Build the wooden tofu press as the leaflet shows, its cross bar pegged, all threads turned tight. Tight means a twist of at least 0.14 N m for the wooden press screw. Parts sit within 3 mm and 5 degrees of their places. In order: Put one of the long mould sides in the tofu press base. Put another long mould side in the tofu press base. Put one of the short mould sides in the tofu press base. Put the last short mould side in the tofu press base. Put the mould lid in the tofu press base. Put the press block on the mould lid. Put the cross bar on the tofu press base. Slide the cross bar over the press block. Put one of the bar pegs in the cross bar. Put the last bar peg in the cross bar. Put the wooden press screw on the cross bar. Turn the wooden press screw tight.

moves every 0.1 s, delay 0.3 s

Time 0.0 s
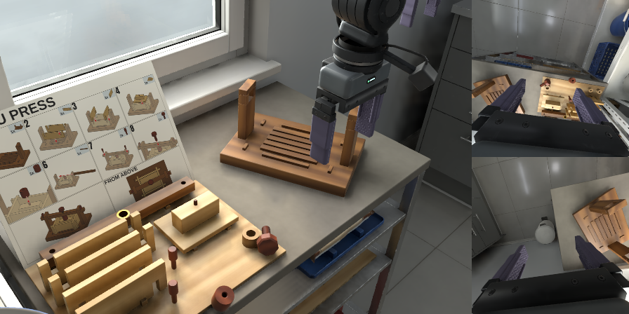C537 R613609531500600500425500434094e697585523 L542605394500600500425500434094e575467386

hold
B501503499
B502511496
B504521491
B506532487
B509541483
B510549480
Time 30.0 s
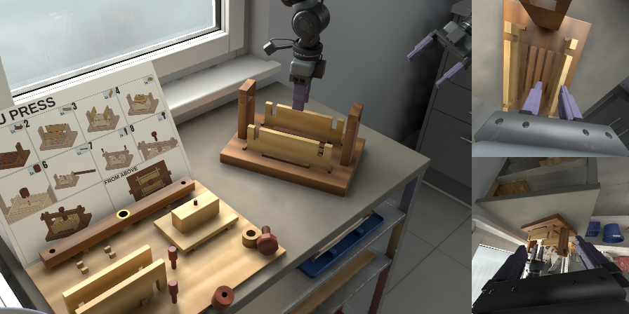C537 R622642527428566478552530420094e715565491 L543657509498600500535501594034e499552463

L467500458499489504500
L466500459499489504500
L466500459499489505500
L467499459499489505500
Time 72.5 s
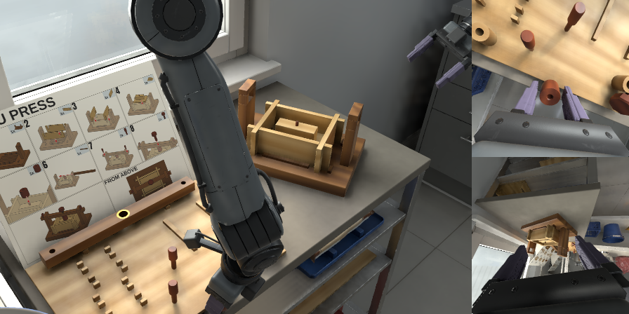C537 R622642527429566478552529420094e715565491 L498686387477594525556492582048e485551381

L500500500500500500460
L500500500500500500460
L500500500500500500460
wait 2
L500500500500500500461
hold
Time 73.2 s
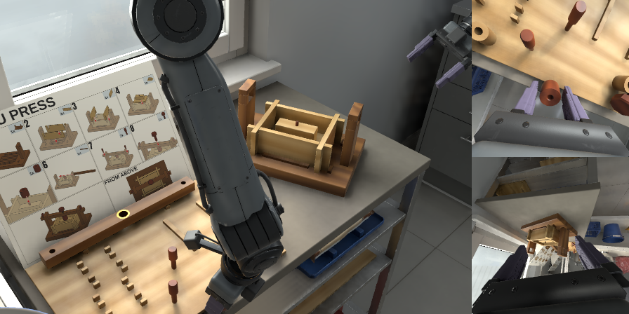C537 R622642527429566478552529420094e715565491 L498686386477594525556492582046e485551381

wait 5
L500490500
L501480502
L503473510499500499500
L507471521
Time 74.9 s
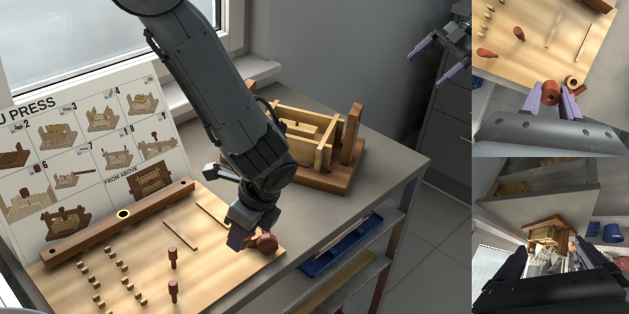C537 R622642527428566478552529420094e715565491 L507669411482596519557494582035e477538383

L519489547497502497500
L519489547497501497500
L518489547496501498500
L518489547496501498500
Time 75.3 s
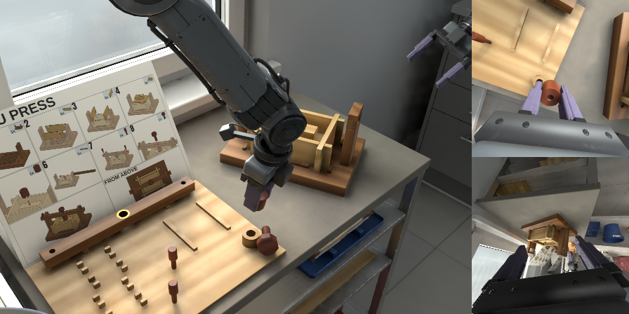C537 R622642527429566478552529420094e715565491 L515664432487598516559495581035e475540391

L518489547496501497500e507519542
L518489546496501497500e510518546
L518489547496501497500
L519489547496501498500
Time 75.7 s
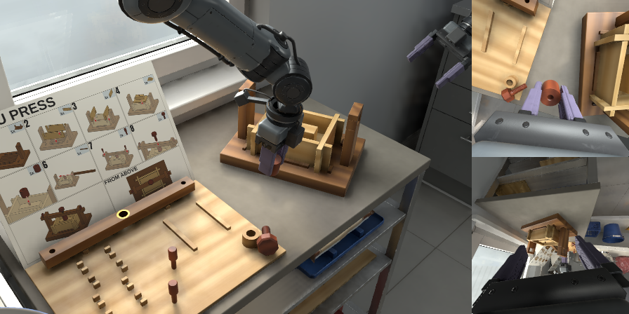C537 R622642527429566478552529420094e715565491 L524659454491599511560497580035e476548405

L519489546496501498500
L519489547497501497500
L518490547497501497500
L517493545497501498500
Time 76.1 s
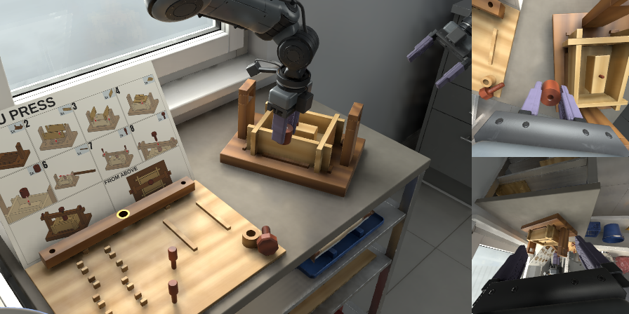C537 R622642527429566478552529420094e715565491 L531654475495600506561498579035e482555425

L514505535498501499500
L510517523498501499500
L505522511
L501519503
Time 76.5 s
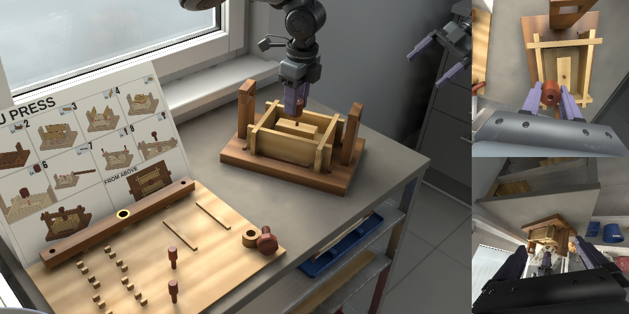C537 R622642527429566478552529420094e715565491 L539649496499600501562499578035e491558444

L499510500
hold
L500500500
hold
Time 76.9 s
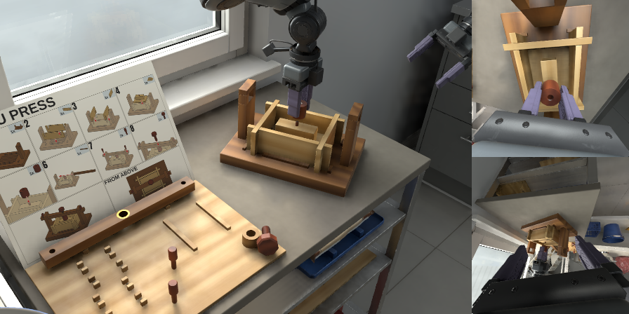C537 R622642527429566478552529420094e715565491 L542658502500600499563501578035e497561450

hold
hold
hold
L499504500
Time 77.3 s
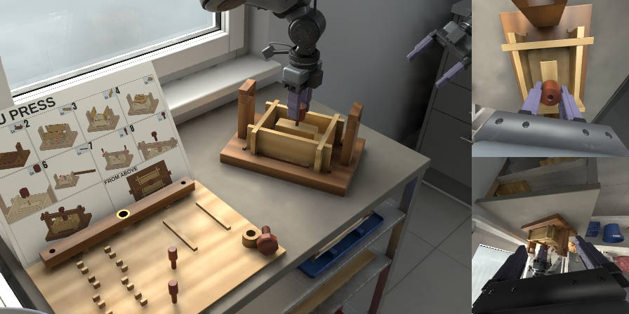C537 R622642527429566478552529420094e715565491 L542658502500600500563500578035e497561450

L499508500501500500500
L500509500
L500509499
L500509500
L500507500
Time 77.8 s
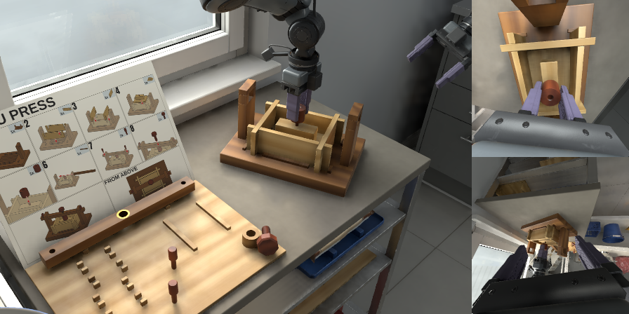C537 R622642527429566478552529420094e715565491 L542660502500600500563500578035e497562450

L500504500
hold
hold
L500501500500500500515
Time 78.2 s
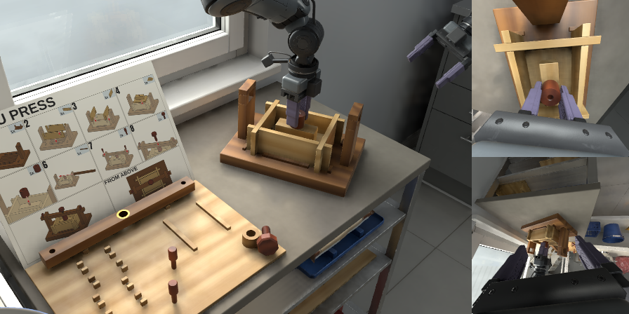C537 R622642527429566478552529420094e715565491 L542664502500600501563500578035e499563449

hold
hold
hold
hold
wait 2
